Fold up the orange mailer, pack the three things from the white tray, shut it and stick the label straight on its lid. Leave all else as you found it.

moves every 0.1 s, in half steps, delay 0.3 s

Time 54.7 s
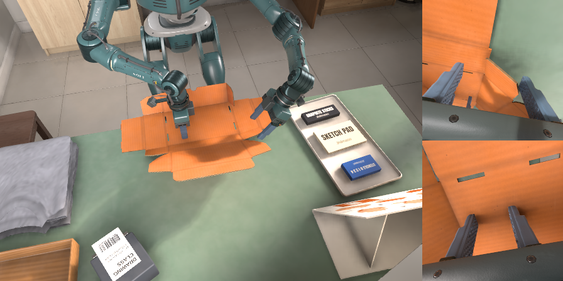C551 R466715435500600501483499599044e401650471 L526707430444582489517499401074e560668510

L461488531510502445500
L449486524510500445500
L437496510511500453500
L430512496510502460500
L430530486510502470500
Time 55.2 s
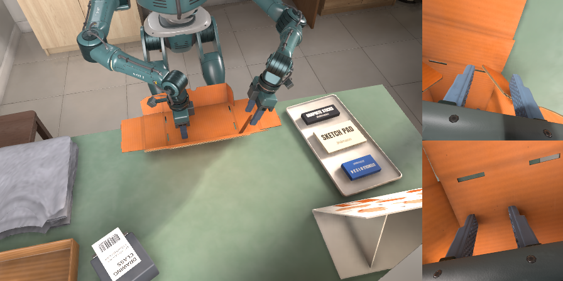C551 R466715435500600501483499599044e401650471 L521702438470595494517499401050e563665511

L437530477506500479500
L448536473504500488500
L462542471
L479534479
L491518488
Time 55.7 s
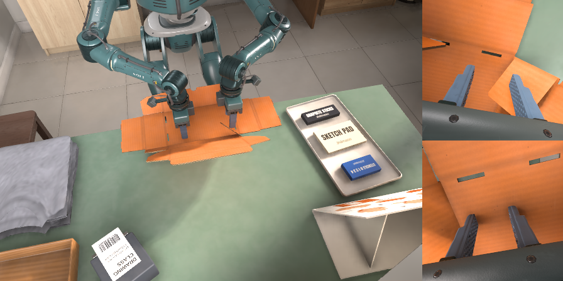C551 R466715435500600501483499599044e401650471 L504705436499600500517500401050e547661500

hold
hold
hold
L501504498500500500500
L491498518e516500505
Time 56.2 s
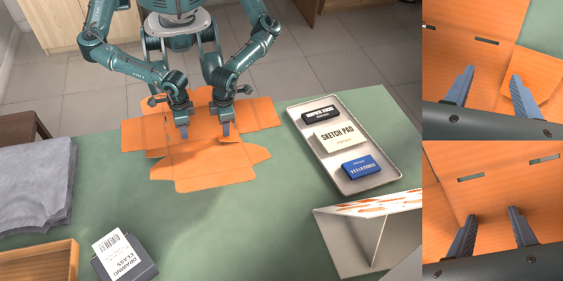C551 R466715435500600501483499599044e401650471 L500710433500600500517500401050e539662497

L477490546
L473498555
L477522546
L486532527
L494530511
L498520499
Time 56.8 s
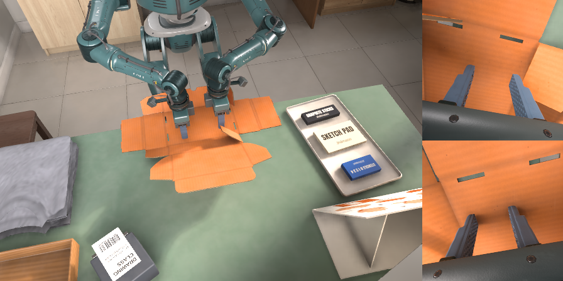C551 R466715435500600501483499599044e401650471 L496710441500600499517499401050e544663499

L500518497
L500522497
L501532498
L501538498
hold
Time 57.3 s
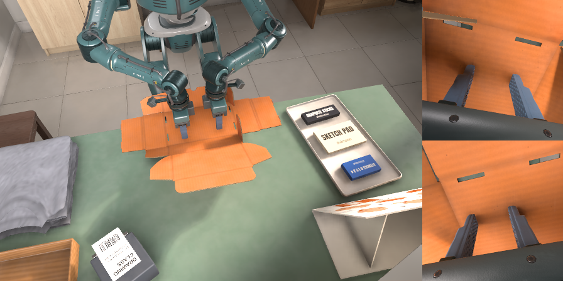C551 R466715435500600501483499599044e401650471 L495715444500600500517500401050e545667500

hold
R487486510501500496506e467486500
R473438519501500488500e437466500
R457398523502500481500e407452507
R448396531503500477500
R434420537505502474500
